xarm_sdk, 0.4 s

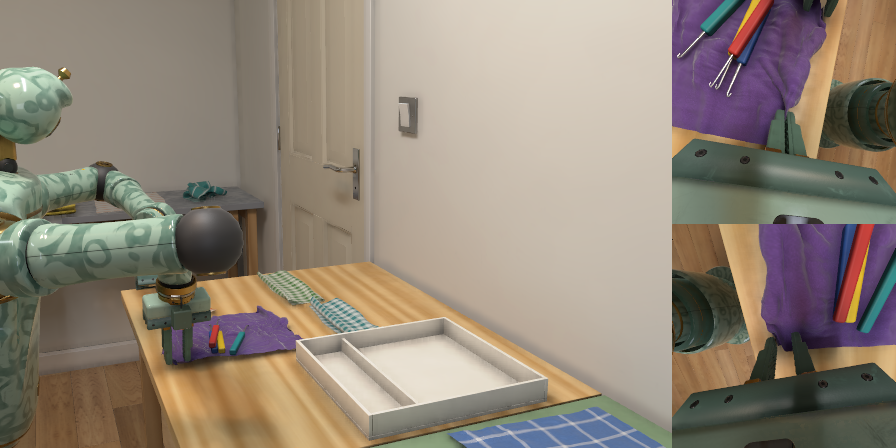R 400 -82 18, -1 18 -98, 100 3 0, 22. L 418 97 24, -1 -49 -87, -100 0 1, 2. Base. Camera 189 -1307 521, 39 90 -21, 92 -40 -1
right.set_servo_cartesian([400.3, -82.1, 18.4, 180.0, -10.3, 92.0])
right.set_gripper_position(171)
left.set_servo_cartesian([418.5, 96.9, 24.2, 179.3, -29.3, -89.8])
left.set_gripper_position(15)
base.move(0.0, 0.0, 0.0)

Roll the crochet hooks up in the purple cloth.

right.set_servo_cartesian([400.2, -82.3, 18.6, 180.0, -10.3, 92.0])
left.set_servo_cartesian([418.5, 98.2, 24.1, 179.7, -37.4, -90.0])
left.set_gripper_position(31)
base.move(0.0, 0.1, 0.0)
